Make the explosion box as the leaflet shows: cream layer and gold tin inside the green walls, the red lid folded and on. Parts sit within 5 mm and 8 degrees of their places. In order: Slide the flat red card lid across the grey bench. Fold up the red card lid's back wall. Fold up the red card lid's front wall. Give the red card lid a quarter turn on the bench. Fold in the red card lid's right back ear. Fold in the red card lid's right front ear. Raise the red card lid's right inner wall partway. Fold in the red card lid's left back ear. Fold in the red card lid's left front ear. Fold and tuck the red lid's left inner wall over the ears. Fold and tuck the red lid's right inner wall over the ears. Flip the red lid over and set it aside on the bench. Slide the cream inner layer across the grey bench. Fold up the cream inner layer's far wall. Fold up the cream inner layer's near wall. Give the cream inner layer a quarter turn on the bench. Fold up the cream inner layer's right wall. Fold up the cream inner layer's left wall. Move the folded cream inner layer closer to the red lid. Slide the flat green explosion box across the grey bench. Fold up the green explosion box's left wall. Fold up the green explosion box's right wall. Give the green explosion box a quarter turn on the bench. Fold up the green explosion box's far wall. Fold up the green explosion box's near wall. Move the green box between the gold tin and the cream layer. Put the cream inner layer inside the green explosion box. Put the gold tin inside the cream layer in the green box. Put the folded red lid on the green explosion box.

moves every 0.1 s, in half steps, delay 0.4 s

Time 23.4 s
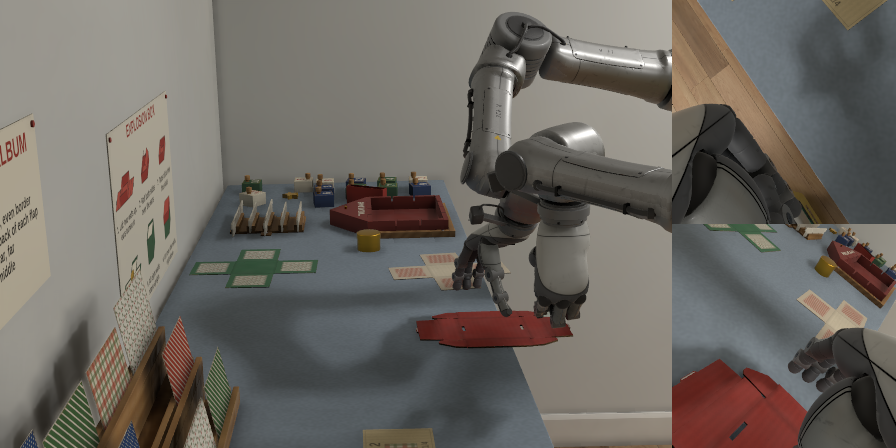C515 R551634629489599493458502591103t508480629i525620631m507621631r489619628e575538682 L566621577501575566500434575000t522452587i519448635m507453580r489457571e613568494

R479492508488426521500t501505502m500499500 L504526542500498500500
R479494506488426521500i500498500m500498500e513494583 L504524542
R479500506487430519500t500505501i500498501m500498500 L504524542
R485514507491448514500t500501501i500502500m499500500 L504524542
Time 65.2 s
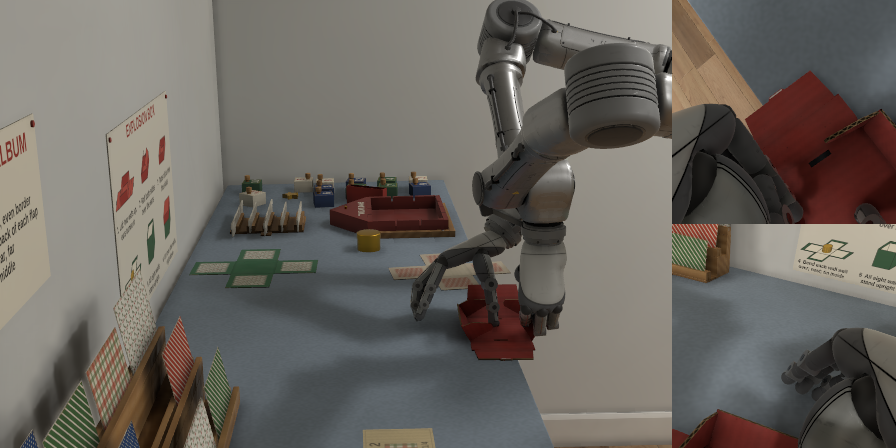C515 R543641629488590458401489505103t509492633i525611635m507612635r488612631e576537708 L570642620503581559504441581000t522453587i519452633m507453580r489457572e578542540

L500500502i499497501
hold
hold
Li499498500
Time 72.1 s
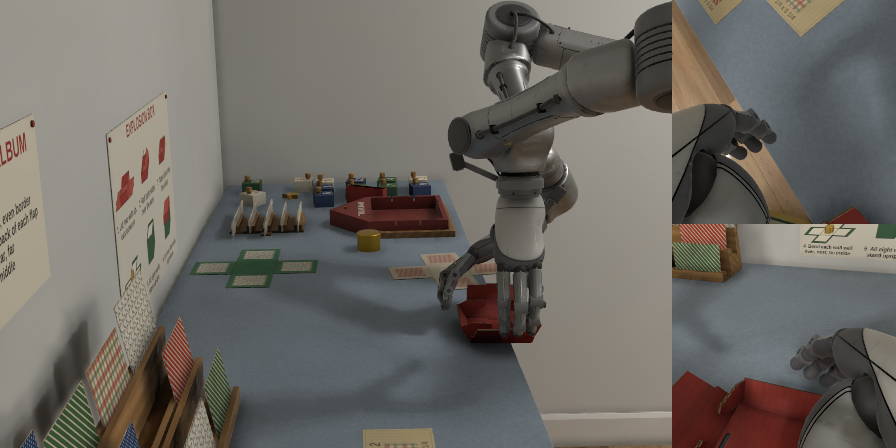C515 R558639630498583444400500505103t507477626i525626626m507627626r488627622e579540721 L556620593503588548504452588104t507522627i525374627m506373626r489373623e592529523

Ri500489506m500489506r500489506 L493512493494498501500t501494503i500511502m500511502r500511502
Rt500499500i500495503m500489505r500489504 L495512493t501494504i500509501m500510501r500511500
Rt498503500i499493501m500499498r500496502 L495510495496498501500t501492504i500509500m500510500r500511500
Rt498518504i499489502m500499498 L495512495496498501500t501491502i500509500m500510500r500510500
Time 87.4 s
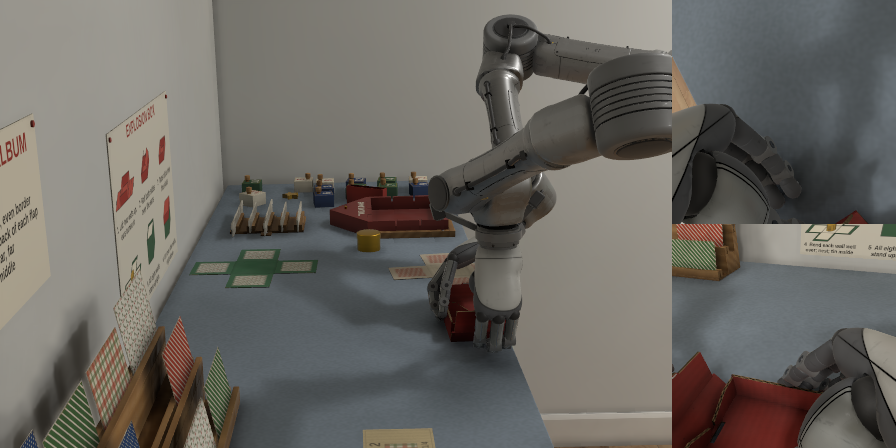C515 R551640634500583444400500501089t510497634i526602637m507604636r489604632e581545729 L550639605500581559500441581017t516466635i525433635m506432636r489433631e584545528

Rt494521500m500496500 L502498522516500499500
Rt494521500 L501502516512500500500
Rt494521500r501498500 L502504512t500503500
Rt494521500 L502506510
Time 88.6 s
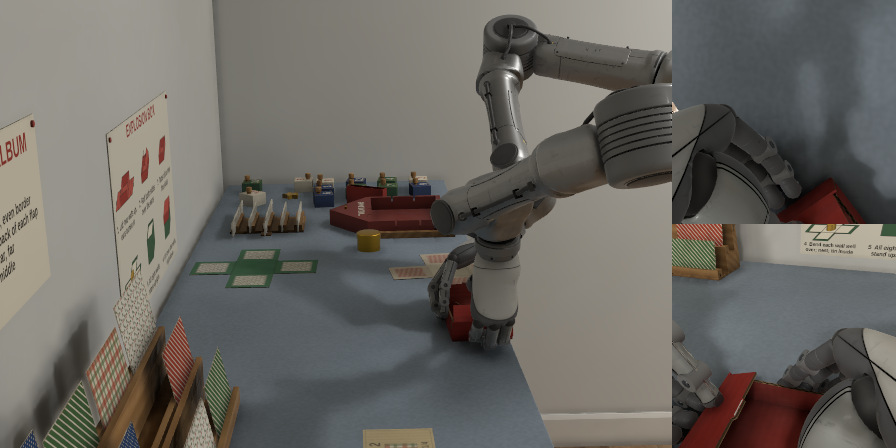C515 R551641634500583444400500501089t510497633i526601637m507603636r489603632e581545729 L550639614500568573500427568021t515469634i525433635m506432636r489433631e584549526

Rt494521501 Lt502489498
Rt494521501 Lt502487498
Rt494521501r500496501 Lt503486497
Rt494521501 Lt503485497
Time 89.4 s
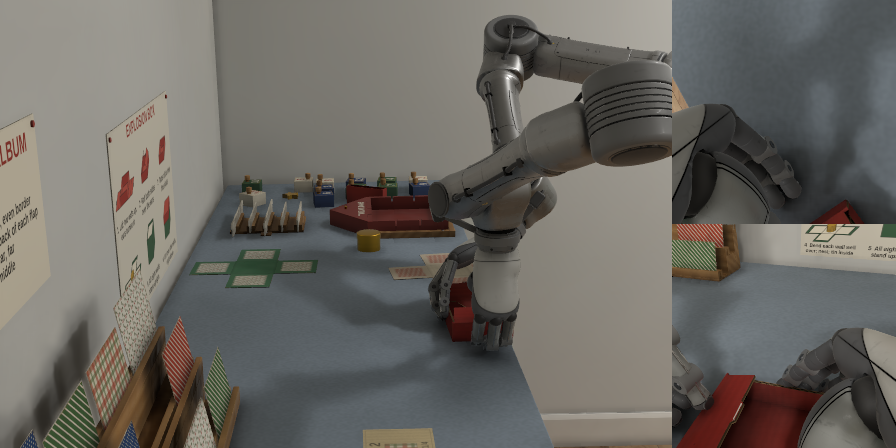C515 R551640634499583444400500501089t510497633i526601637m508603636r489603632e581546729 L550640610500578562500438578022t515471635i525433635m506432636r489433631e582546530

Rt494521501r500496501 Lt502490497
Rt494521501i498487501
Rt494521501 Lt501494499
Rt494521501r501497500 L498506502t501496499
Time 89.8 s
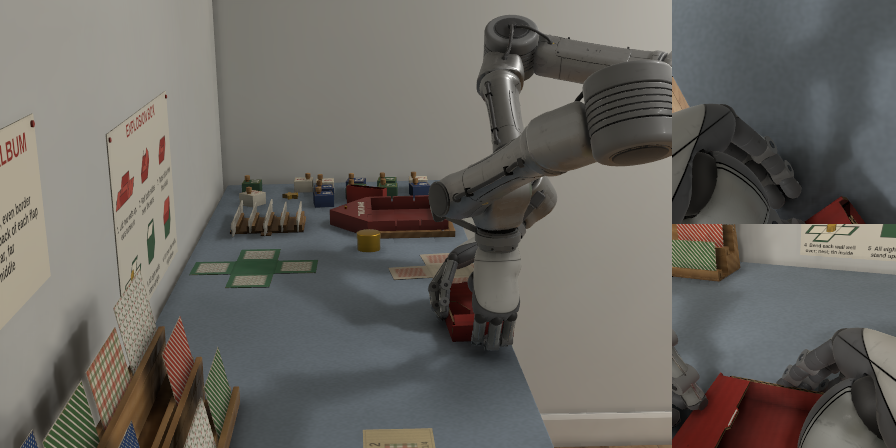C515 R551640634499583444400500501089t510497634i526601637m508603636r489603631e581545729 L550640610500578562500438578014t516463633i525433635m506432636r489433631e582546530

Rt494522501 Lt501497500
Rt494522501 Lt500498500
Rt494522501i499488501 Lt500499500
Rt494522501r500496501 Lt500499500
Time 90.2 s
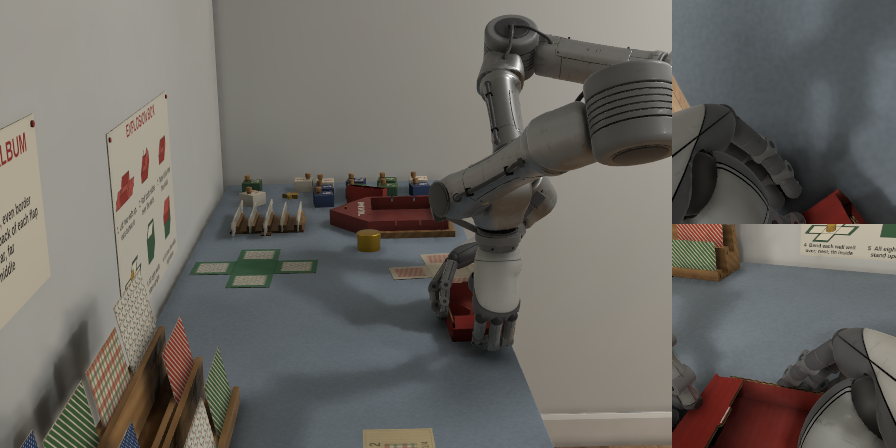C515 R551640634499583444400500501089t510497634i526601637m508603636r489603632e581545729 L550640610500578562500438578012t517461633i525433635m506432636r489433631e582546530

Rt494522501 L502508500494500499500t500500501
Rt494521501 L504508497485500499500t500501501
Rt494521501r500497500 L505508497480500500500t500501500
Rt494522501 L505508497475500499500
Rt494522501 L505508497475500499500t500499499
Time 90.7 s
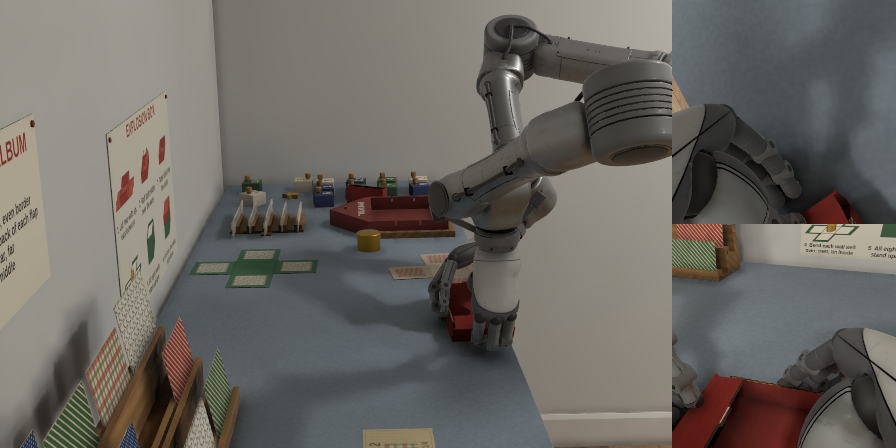C515 R551640634499583444400500501089t510497634i526601637m508603636r490603632e581545729 L550640610500578562500438578013t517462633i525433635m506432636r489433631e582545531

Rt494522501 L506508499478500500500
Rt495522501r500496501 L504508499485500499500t500498500
Rt495522501 L504504501492502500500
Rt495522501 Lt499503502
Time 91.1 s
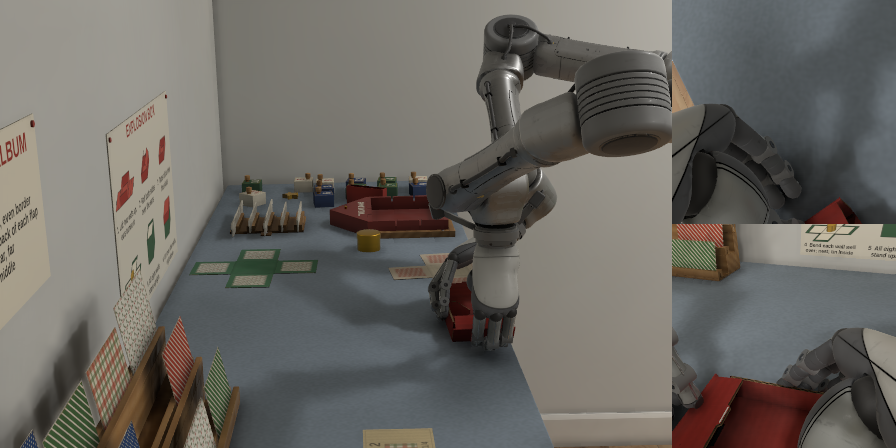C515 R551640634500583444400500501089t510497634i526601637m508603636r490603632e581545729 L550640608499586552500448586018t516467634i525433635m506432636r489433631e579542537

Rt495522501r500497500 L502502502t499504502
Rt495522501r500498500 Lt499506502
Rt495522501 Lt499507502
Rt495522501r500497501 Lt499508501
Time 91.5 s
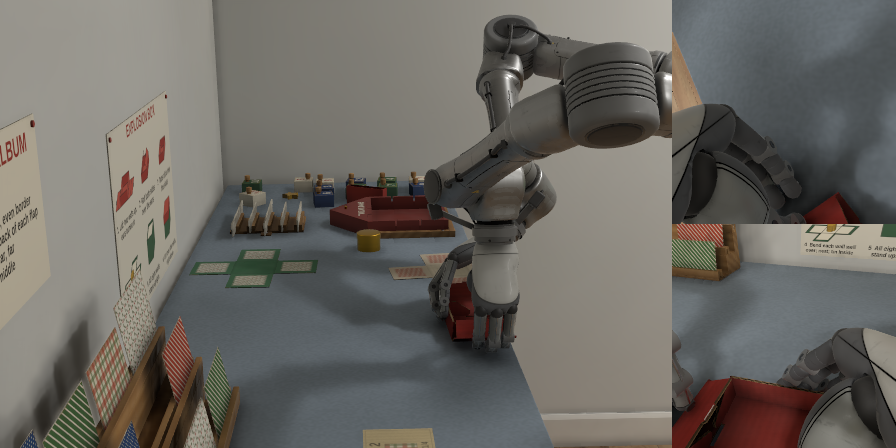C515 R551640634500583444400500500089t510497634i526601637m508603636r490603632e581545729 L550641607500590544500456590012t517461633i525433635m506432636r489433631e578541541

Rt495518501i499493501m499498500 L505500503502498500500t498509501
Rt496515501i499495500m499499500r500498500 L511496502510496500500t498509501
Rt496513501i499496500r499500500 L513494502518496500500t498509502
Rt497512501i499495501m500499500 L509490504527498501500
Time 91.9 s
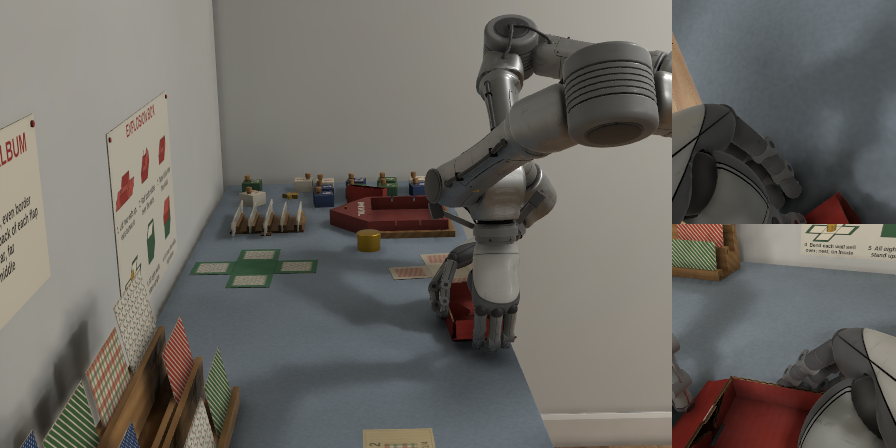C515 R551640634500583444400500500089t510497634i526601637m508603636r490604632e581545729 L550641607500590544500456590013t517462634i525433635m506432636r489433631e578541541

Rt497511501i499493501m500500499 L504490511531498500500
Rt497510501i499493501 L502490518529500500500t500501500
Rt497509501i499494501m500499500 L500492520523500502500t500499500
Rt497509500i499496500 L500496522515500501500t500498499
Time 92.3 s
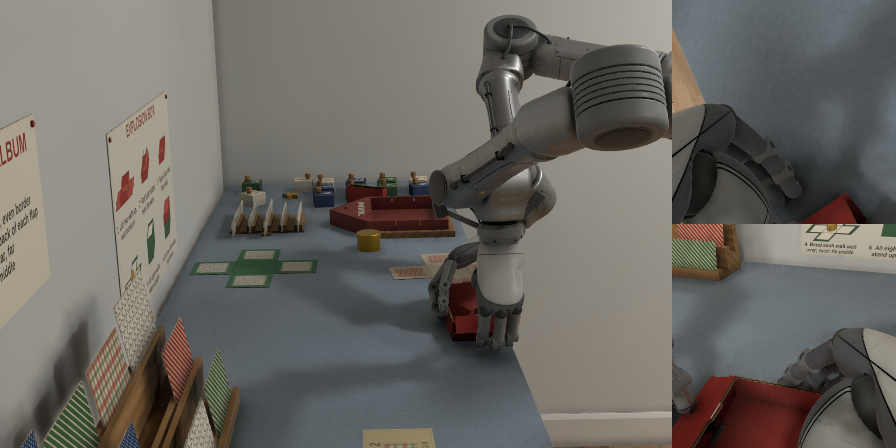C515 R551641634500583444400500500090t510497634i526603637m507604636r489605632e581545729 L552639609498582557498443582022t515471635i525433635m506432636r489433631e581543534

Rt497509501i499495501 L502500518508500500500t501497499
Rt497509501i500494501m500499500r501500500 L502500512t501497499
Rt497509501i500494501 Lt501497499
Rt497508501
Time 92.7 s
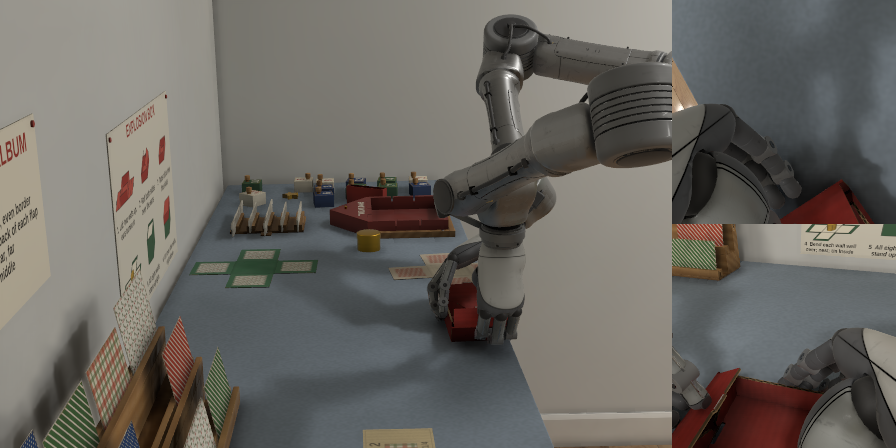C515 R551641634500583444400500501090t510497634i525603637m507605636r489605632e581545729 L552638613498574567498433574021t515470635i525433635m506432636r489433631e583546528

Rt497508501 Lt500498500
Rt497508501r499500500 Lt500498500
Rt497508501 Lt500497500i500501500m500501500
Rt497508500 L501500506494500499500t501492498i500504499m500503499
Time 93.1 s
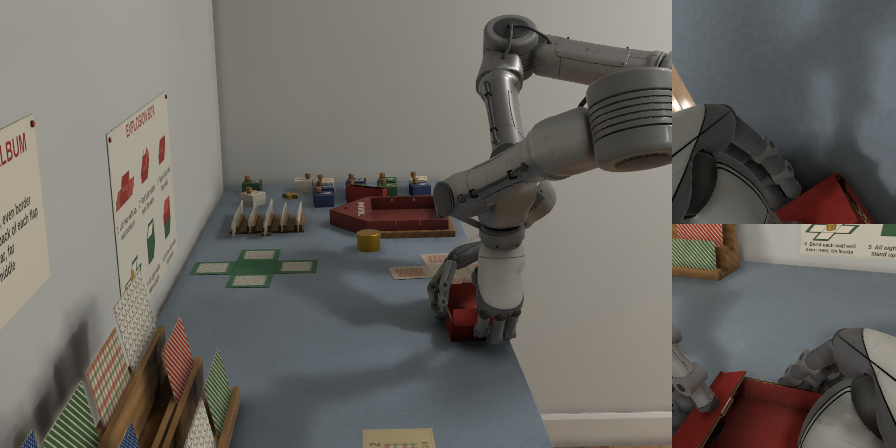C515 R551641634500583444400500501090t510497634i526603637m507605636r490605632e581545729 L552638614498573568498432573019t516467634i525433635m506432636r489433631e583547528

Rt497508500 L499502515487502498500t501491498i500505499
Rt497508500 L498504519479504498500t500494498i500503499m500503499r500506500e473484560
Rt497508501 L500506518471504496500t500499500i500501500r500507500e469482578
R502498502t497508501r500501500 L502506518462504493500t499501500i500499500
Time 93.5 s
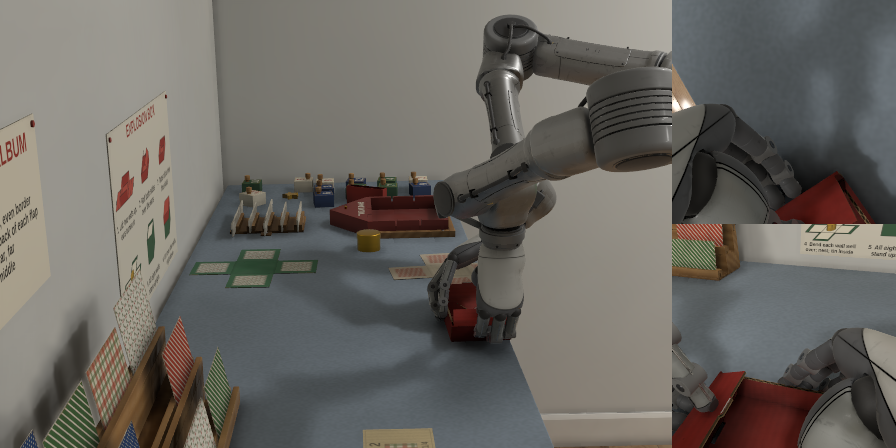C515 R551641634500583444400500501090t510497634i526603637m507605636r489606632e581545729 L552638615498575566498433575013t516463634i525435635m506434635r489433631e582547529

Rt497508501r500500499 L500512518457506488500m500500501
Rt497508501 L498518521447508480500t499501500
Rt497508501i500495501 L496516521439510471500t500501501i500499501
Rt497508500r500498500 L496516519436508466500
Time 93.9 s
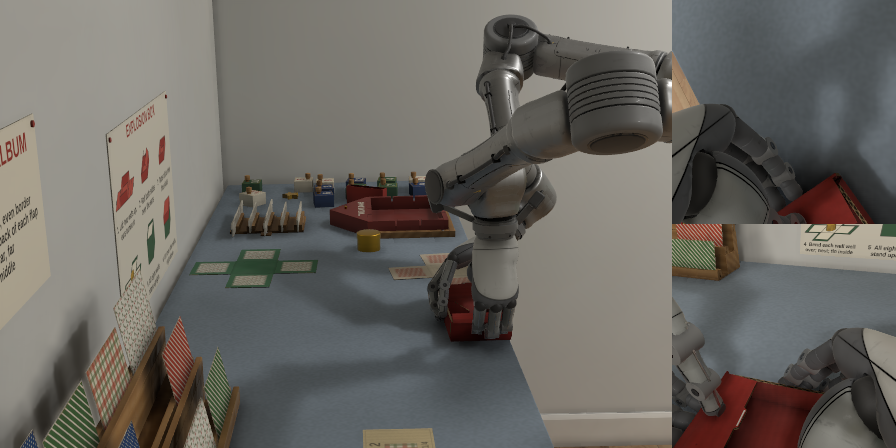C515 R551641634500583444400500501090t510497634i525603636m507605636r489606632e581545729 L551638617502585552498448585011t517462633i525436635m506435635r489438632e577543543

Rt497508500i500494500r500497501 L497514517438504468500t500499500
Rt497508500i500493500r500498501 L500510512454502475500
Rt497508501 L503506505473500485500m500500499
Rt497508501 L504504499
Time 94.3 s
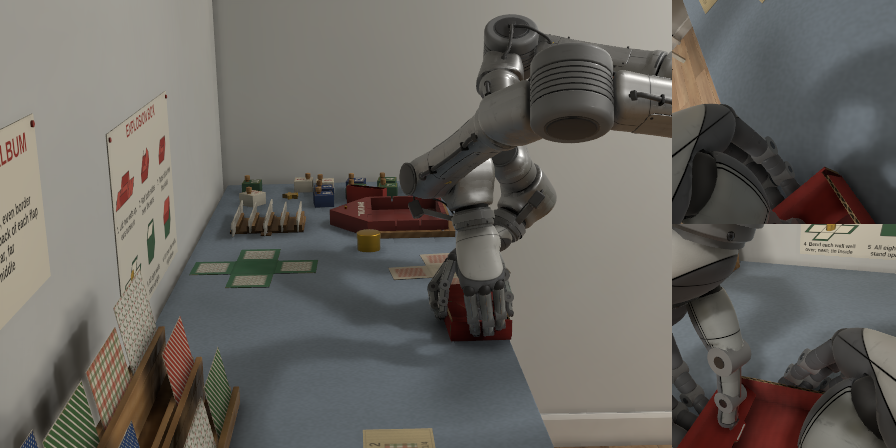C515 R551641634500583444400500501090t510497634i525603637m507605636r489606631e581545729 L551641618522597515498485599016t516467634i525434635m506435636r489436632e571546570

Rt497508501i499495501r501500500 L504502497496500499500
Rt497508501
Rt497508501i500494501 Lt500499500
Rt497509501i500493501m500498500 Lt500496500i500501500m500502500
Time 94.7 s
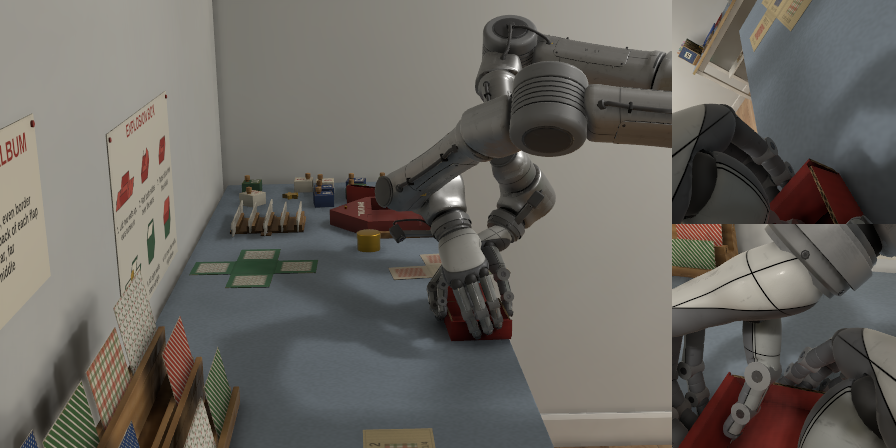C515 R551641634500583444400500500090t510497633i526602636m507605636r489605632e581545729 L551642619534594493498508600016t516467634i525434636m506434635r489435633e570552586

Rt497509501r499500500 L502502498500498500500t501485496i499508497m500505498r500506498
Rt497509501 L504502497502498500500t502482495i499509497r500507497
Rt497509501 L503502495506498499500t502481494i499509497m500506498
Rt498509501r500499500 L502500491510500500500t502481494
Rt498509501i500494501 L502500489516500501500t502480493i499509497
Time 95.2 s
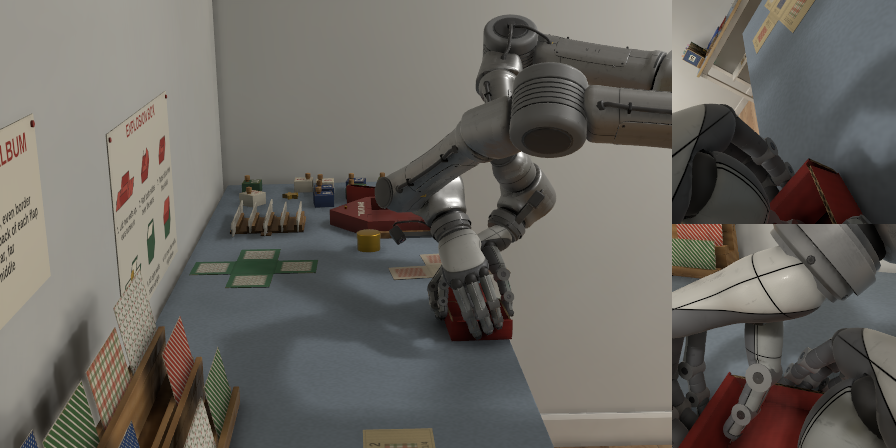C515 R551641634500583444400500500090t510497634i525603636m507605636r489606631e581545729 L551642619534594492499509600015t516466634i525435635m506435635r489435633e570553586

Rt498509501 L502500489518498500500t502478493m500506498r500506498
Rt498509501 Lt502477492i499509497r500505498
Rt498509500 L503500495504500499500t502475491i498509496
Rt498509500 L502502500498500500500t503474490i498510496
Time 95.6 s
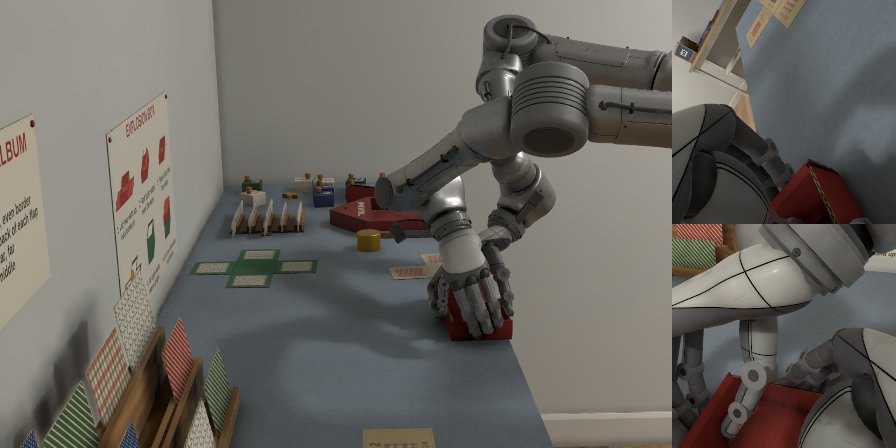C515 R551641634500583444400500500090t510497634i526603636m507605636r489605631e581545729 L551642619534594499499502600013t516466634i525437635m507436635r489436632e570551581

Rt498509501i499493501 L502504500494500499500t503473490m499505498
Rt498509501 L502502498494500499500t503473489i499511496m499506497
Rt497509501 Lt503472489i499512496
Rt498509501i499494501 L504504497t503471488m500507497
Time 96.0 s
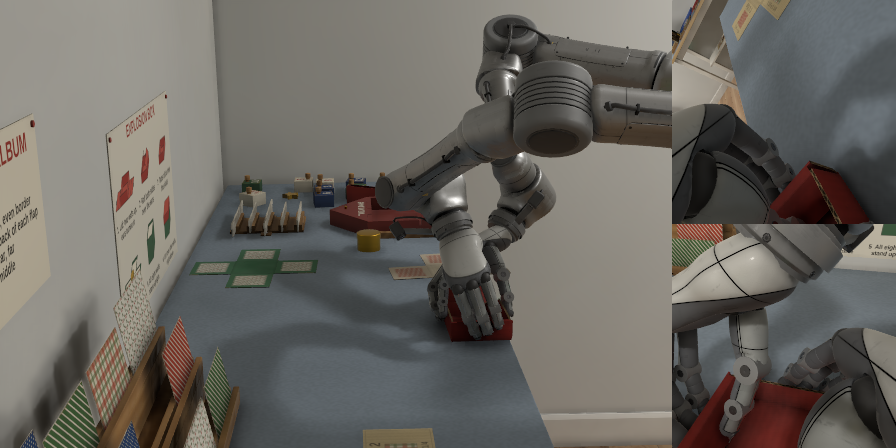C515 R551641634500583444400500501090t510497633i526603636m507605636r489605631e581545729 L551642618534594503498497600012t516465634i524437634m507437635r489437632e570551578

Rt498509501 Lt503470488i498513495r500505498
Rt498509501 L502498498500500500500t503469487
Rt498509501i499493501 Lt503468486i498514494m499508496
Rt498509501 Lt503467485i498515494r500506498
Rt498509500 Lt503466485m499509496
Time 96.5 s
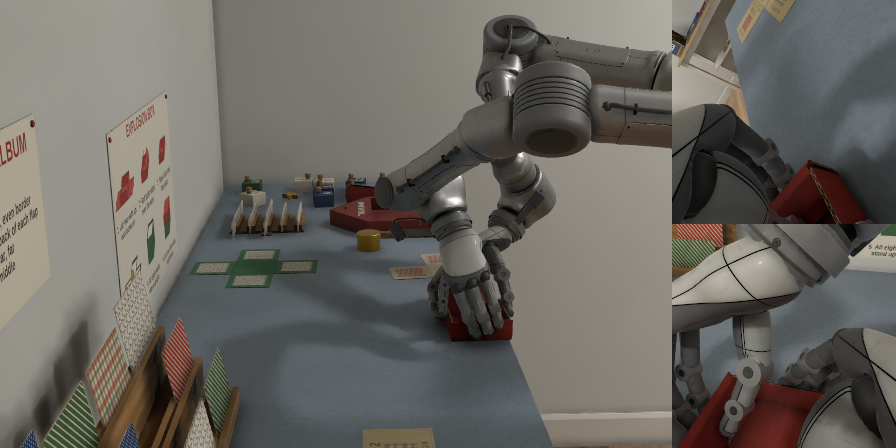C515 R551641634500583444400500500090t510497634i526603636m507605636r489606631e581545729 L551642618534594501498499600012t516465634i525437635m507437635r489436632e570551580

Rt498509500i499494500m499498500 L502498500500500500500t504465484i497516493
Rt498509501 Lt504464483
Rt497509501 Lt504464483i497517493
Rt497509501 Lt504463482i497518492m500510495r500507498
Rt497509501m500498500 Lt504462481
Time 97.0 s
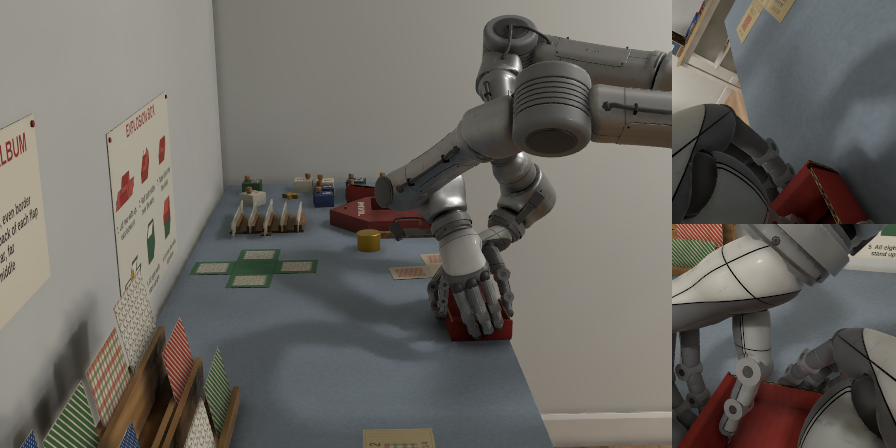C515 R551641634500583444400500501090t510497633i526603636m507605636r489606631e581545729 L551642618534594501499499600011t516464634i525437635m506437635r489436632e570551580

Rt497509501i499493501 Lt502480493i499509497m500505498r500503499
Rt497509501 Lt500501500i501500500m499500500r500500499
Rt497509501 Lm500499500r500499500
Rt497509501 Li500499500m500499500r500499500
Rt497509501 Lt500499500i500499500m500499500r500498500
Rt497510501 Lt500499500i500498500m500499500
Rt497510501 L502502502493500497500t500499499m500498500r500498500
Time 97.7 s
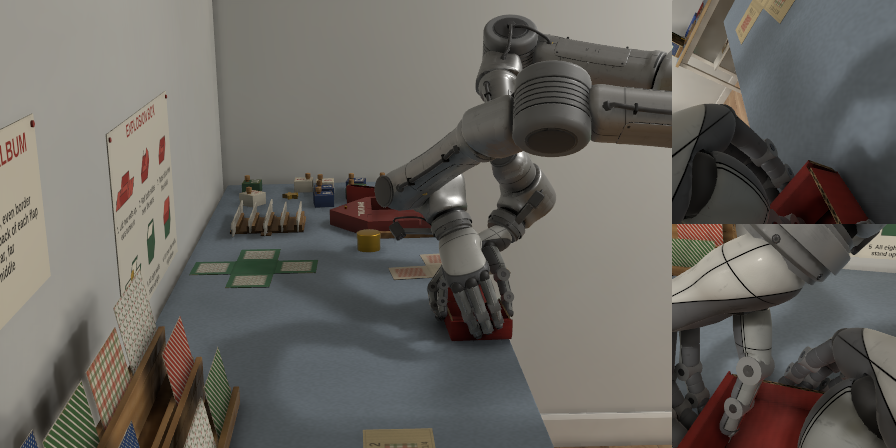C515 R551641634500583444400500500090t510497634i525603636m507604636r489605631e581545729 L551642618534594501499499600014t516466634i524436635m506436635r488436632e570551580

Rt497510501 L502506508484498491500m500499500
Rt497510501i500494501 L502506510482498489500
Rt497509501 Li500501500
Rt497510501i500493501 Lt501487497i499507498m500504499r500505498
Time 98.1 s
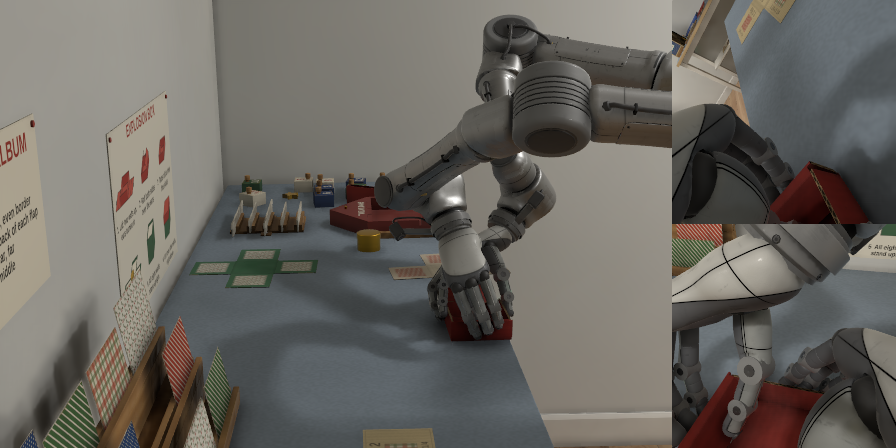C515 R551641634500583444400500501090t510497634i525602636m507604635r489605631e581545729 L551642618535594501499499600018t515468635i524435635m506435635r488434632e570552581

Rt497510501 L503500495t503473491i498515495m500509497r501508497
Rt497510501 L503500493506500501500t505462483i498521491m500512495r501509497
Rt497510501i499494501 L502496491516500501500t504464484
Rt497510501 L502496487525500501500t504464483i497520491m500512495
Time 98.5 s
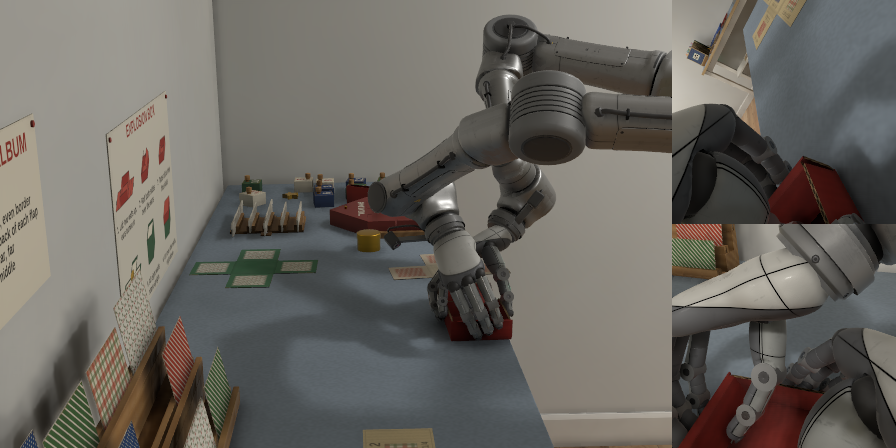C515 R551641634500583444400500501090t510497634i526602636m507604635r489605631e581545729 L551643620540592493498509600019t516468634i524433635m506432635r488432633e570555587

Rt497509501 L502496487529500500500t504464483
Rt497509501 L502496489525500501500t504464483
Rt497509501i499493501 Lt504463482i499519492m499509496
Rt498510501 L502498498496500501500t504463482
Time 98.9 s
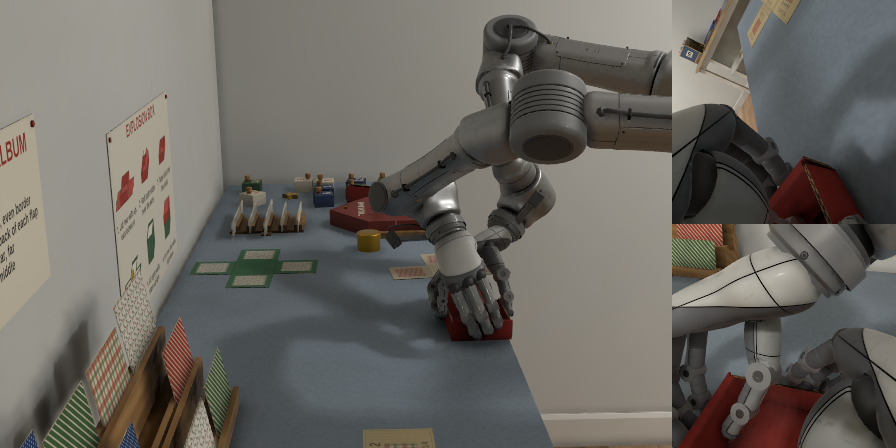C515 R551641634500583444400500500090t510497634i525603636m507604635r489605631e581545729 L551642619539592500498501600012t516464633i526436634m507435634r489435631e570553580

Rt498510500 L503500504479500498500t504463482
Rt498510500i499494500 L501502504477500498500t504463482
Rt497509500 L502502502486500501500t504463482
Rt497509501 Lt504464483
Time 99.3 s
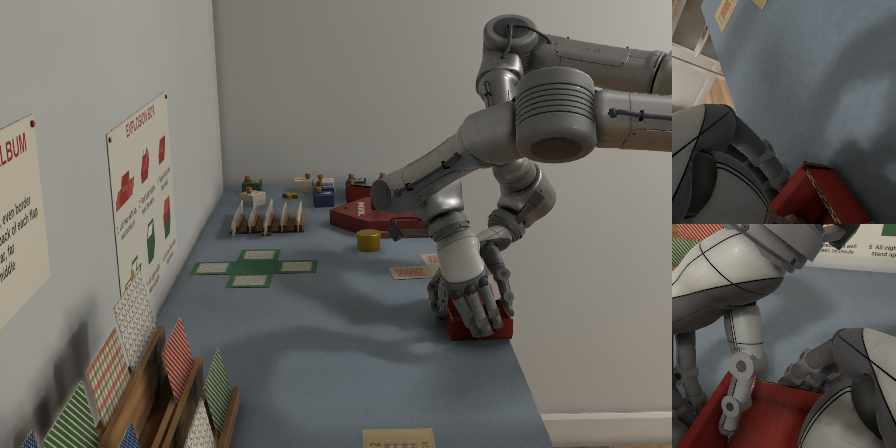C515 R551640634500583444400500500090t510497634i525602636m507604635r489605631e581545729 L551642618539592511499489599011t516464634i523437634m506437634r489438631e570552574

Rt497509501 L501500496498498500500t504464483
R502498500500502500500t497509501 L501500496t503464483
Rt497509501 Lt503464483
Rt497509501i500493501 Lt503464483m500510495
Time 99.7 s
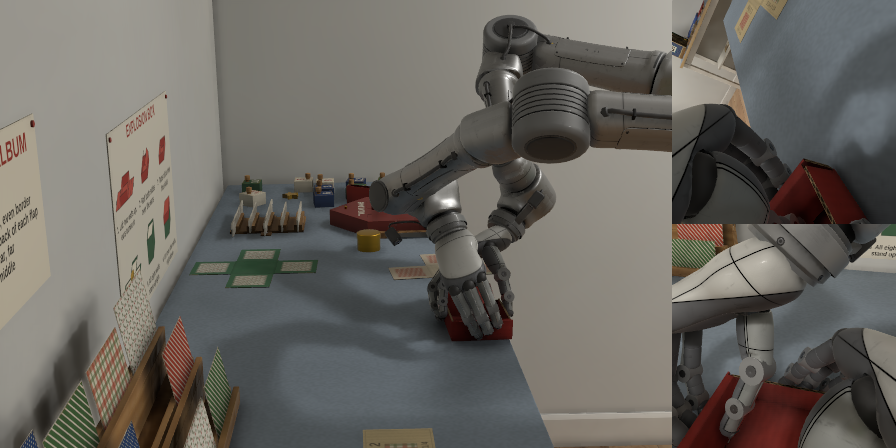C515 R551641634500583444400500500090t510497633i526602636m507604635r489605631e581545729 L551642619539592501499499600011t516464633i523437634m506436635r489436631e570553580

Rt497509501 L502498500500500500500t503464483
Rt497509501i499494501 Lt503464483
Rt497509501 Lt503464483r499505498
Rt498509501 Lt503464483
